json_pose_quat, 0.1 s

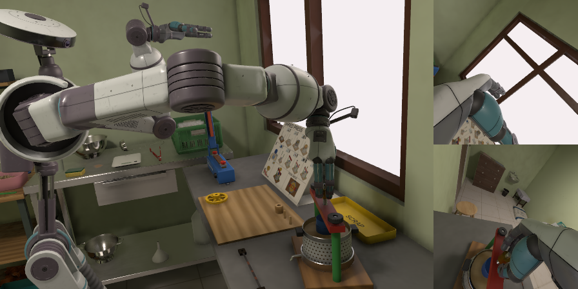R 689 -525 238, 0 3 -100, -68 -73 -2, 33, tips 21 31 153, 33 84 155, 9 85 154. L 611 95 720, 71 -69 -17, -69 -72 3, 119, tips 21 14 152, 30 -130 154, 6 -130 154. Base. Camera 109 -1245 631, 35 90 -26, 92 -38 -11
{"right": {"position": [0.689, -0.525, 0.238], "rotation": [0.012, -0.931, 0.365, 0.004], "gripper": 0.033, "thumb": [0.021, 0.031, 0.153], "index": [0.033, 0.084, 0.155], "middle": [0.009, 0.085, 0.154]}, "left": {"position": [0.611, 0.095, 0.720], "rotation": [0.250, 0.713, -0.277, 0.593], "gripper": 0.119, "thumb": [0.021, 0.014, 0.152], "index": [0.030, -0.130, 0.154], "middle": [0.006, -0.130, 0.154]}, "base": [0.000, 0.000, 0.000]}

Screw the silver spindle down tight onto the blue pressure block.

{"right": {"position": [0.688, -0.525, 0.241], "rotation": [0.013, -0.990, 0.142, -0.001], "thumb": [0.022, 0.031, 0.153], "index": [0.034, 0.085, 0.155], "middle": [0.009, 0.084, 0.154]}, "left": {"position": [0.610, 0.095, 0.720], "thumb": [0.021, 0.013, 0.152]}}
